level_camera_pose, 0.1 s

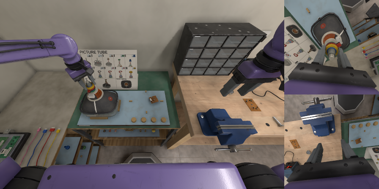R 344 304 233, 0 100 0, -100 0 -5, 60. L -284 410 362, 0 100 0, -68 0 -73, 40. Base. Camera 1402, 0 81 58, 100 0 0
R586576308500600500400500495060 L429603340500600500432500427040 B500500500

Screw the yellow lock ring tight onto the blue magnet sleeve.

L429603340500600500402500480030
